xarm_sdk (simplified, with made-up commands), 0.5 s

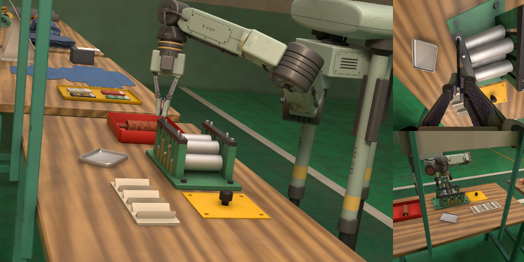R 654 23 152, 8 17 -98, -91 42 -1, 4. Base. Camera 1220 1562 474, -39 -90 -22, -92 37 13
arm.set_servo_cartesian([653.9, 23.0, 152.2, -179.7, 10.8, -114.6])
arm.set_gripper_position(25)
base.move(0.0, 0.0, 0.0)

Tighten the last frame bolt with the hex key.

arm.set_servo_cartesian([655.6, 23.6, 151.9, -179.4, 10.6, -115.2])
arm.set_gripper_position(0)
base.move(0.1, 0.1, 0.0)
